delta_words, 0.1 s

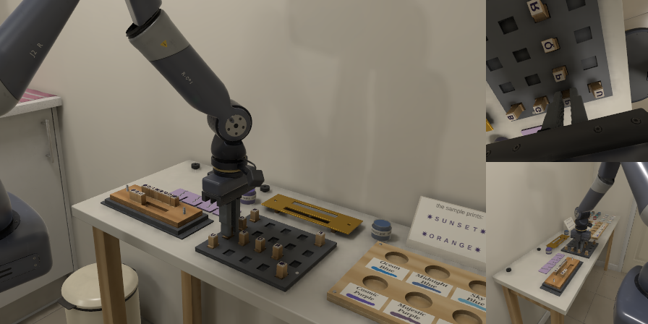R -22 460 835, 0 100 0, -61 0 -79, 13. Camera 493, 0 36 93, 100 -1 0

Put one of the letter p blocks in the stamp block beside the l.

R up 1 near 1 tipaway 0 close 6
